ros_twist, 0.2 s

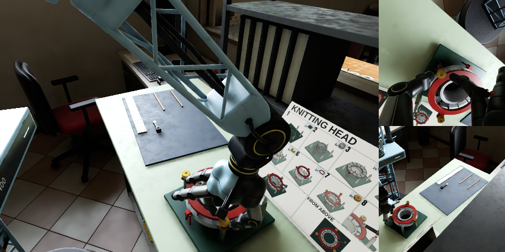R 657 -209 129, -8 9 -99, -67 73 12, 34, tips 0 -30 175, 30 125 157, 0 28 178, -30 124 157. Base. Camera 476 -516 632, 23 79 -57, 96 -28 0

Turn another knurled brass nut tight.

twist: {linear: {x: 0.004, y: 0.002, z: -0.039}, angular: {x: 0.00, y: 0.00, z: 0.00}}
gripper: {position: 0.034}
thumb: {thumb_x: 0.000, thumb_y: 0.000, thumb_z: 0.000}
index: {index_x: 0.000, index_y: 0.000, index_z: 0.000}
middle: {middle_x: 0.000, middle_y: 0.000, middle_z: 0.000}
ring: {ring_x: 0.000, ring_y: 0.000, ring_z: 0.000}
cmd_vel: {linear: {x: 0.000, y: 0.000}, angular: {z: 0.00}}
